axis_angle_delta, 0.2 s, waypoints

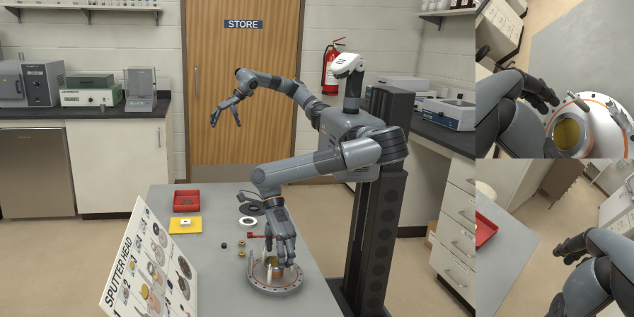R 521 -272 290, 0 -1 -100, 100 0 0, 96, tips 17 -13 122, 29 106 123, 6 107 125, -18 107 121. L 426 468 80, 0 0 -100, 30 -95 0, 71, tips 17 -3 124, 28 -90 125, 6 -90 125, -13 -40 66. Base. Camera 636 1342 681, -10 -94 -33, -99 10 2

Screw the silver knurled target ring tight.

left position: 0.0 0.0 -0.8; gripper: 7.0; thumb: 0.0 0.0 0.0; index: 0.0 0.0 0.0; middle: 0.0 0.0 0.0; ring: 0.0 0.0 0.0
base: 0.0 0.0 0.0
